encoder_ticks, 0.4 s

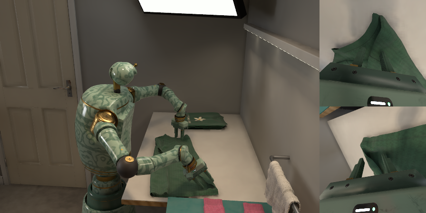R joints 75 55 -76 106 65 -68 -24, 610 -262 861, 61 11 -78, -77 -14 -62, 51. L joints 95 59 -97 120 113 -100 -37, 429 262 855, -3 2 -100, 77 -64 -4, 42. Torso joints 255. Base. Camera 575 -1563 1708, -14 93 -33, 99 14 -1
2905,2679,1178,3251,2785,1275,1781,51,3133,2719,948,3413,3334,908,1625,42,255,0,0,2048

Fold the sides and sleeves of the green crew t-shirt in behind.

2888,2681,1179,3251,2749,1302,1786,51,3142,2716,929,3409,3325,924,1618,42,256,0,0,2048
